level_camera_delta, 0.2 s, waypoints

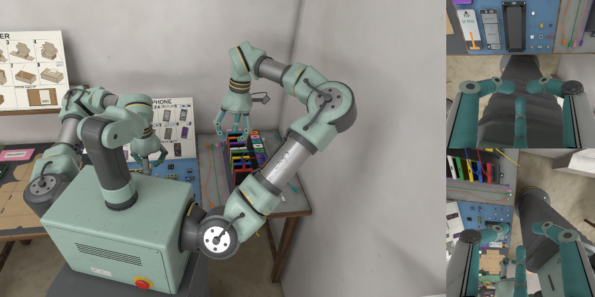R 40 560 716, -9 99 -10, -26 -12 -96, 44, tips 0 -30 147, 26 15 146, -26 15 146. L -233 692 691, 0 100 0, 81 0 58, 22, tips 0 19 133, 16 -10 133, -16 -9 133. Base. Camera 1002, 1 66 75, 100 -2 0

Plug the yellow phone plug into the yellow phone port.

R512522507509448497492t500505500i496498500m504498500 L500500500500500500499i500500500m500500500 B500500500
